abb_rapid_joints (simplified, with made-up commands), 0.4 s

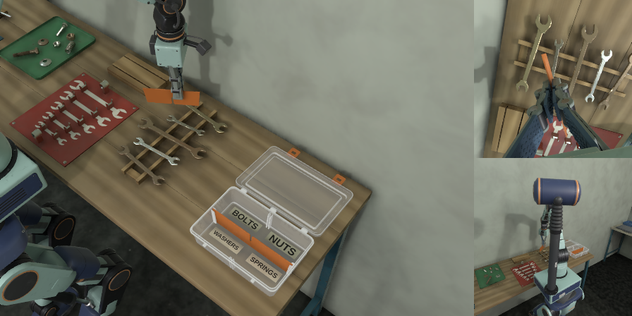R joints 16 27 -4 104 3 49 35, 482 -155 940, 0 1 -100, -83 -56 0, 1. Torso joints 347. Base. Camera -140 -866 1851, 48 40 -79, 64 -77 0
MoveAbsJ [15.7,27.1,-4.2,104.5,2.9,48.6,34.8], v10, fine, tool0;
g_MoveTo 1.4;
Set_torso [347.0];
Set_base [0.0,0.0,0.0];

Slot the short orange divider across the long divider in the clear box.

MoveAbsJ [29.1,27.7,-2.9,103.4,1.6,48.8,8.5], v300, fine, tool0;
g_MoveTo 0.0;
